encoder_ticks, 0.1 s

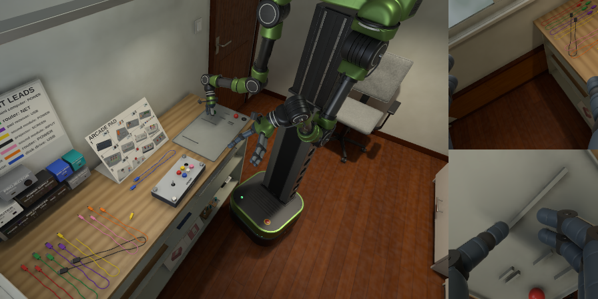R joints 75 -3 80 24 -108 39, 198 -495 75, 0 -2 -100, -39 -92 2, 28, tips 0 -23 146, 12 22 146, -12 22 147. L joints 0 8 133 34 -98 69, 597 165 522, 85 5 -53, -16 -93 -34, 126, tips 0 75 145, 12 -75 147, -12 -74 146. Torso joints 825. Base. Camera 1092 573 1184, -49 -50 -72, -76 65 7
2902,2018,2959,2323,817,2491,28,0,-23,146,12,22,146,-12,22,147,2047,2143,3558,2439,935,2831,126,0,75,145,12,-75,147,-12,-74,146,825,0,0,2048

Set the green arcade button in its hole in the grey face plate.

3034,2079,2881,2282,799,2419,28,0,-23,146,12,22,147,-12,22,147,2047,2142,3558,2438,935,2831,126,0,75,145,12,-74,147,-12,-74,146,825,0,0,2048
